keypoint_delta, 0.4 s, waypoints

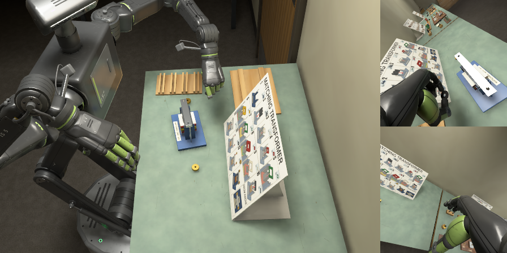R -228 734 540, 0 100 0, 98 0 -19, 96, tips 15 -12 123, 21 106 124, 4 106 125, -13 107 122, -28 104 102. L 1 1086 1061, 0 100 0, -13 0 99, 7, tips 17 -31 107, 18 -63 108, 6 -44 64, -10 -43 56, -22 -42 51. Base. Camera 1234, -5 77 64, 100 6 0

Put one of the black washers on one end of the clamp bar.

R500501499501500501501499501t500500500i500500500 L450503423498501491498501506t500496498i501504499m500499499r500500500l500500500 B500500500
